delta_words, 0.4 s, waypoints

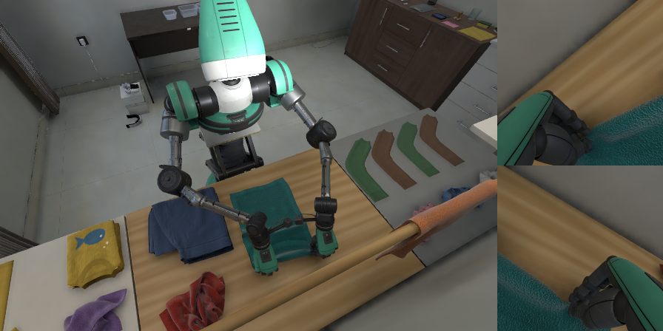R 85 905 233, 6 99 14, 27 12 -96, 0, tips 15 38 125, 22 52 126, 4 50 125, -12 47 122, -28 49 109. L 256 904 280, -12 99 8, -29 -11 95, 0, tips 16 -36 125, 21 -53 126, 1 -50 127, -13 -47 121, -27 -49 109. Base. Camera 1738, 1 80 61, 100 -1 0

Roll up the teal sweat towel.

R right 13 up 11 near 18 tipnear 10 ccw 5 tipright 3t504539480i496477489m501491495r500501500l501500500 L right 11 up 11 near 4 tipnear 9 ccw 4 tipright 3 close 1t504463482i498523489m504512494r500500500l500500500 B500500500
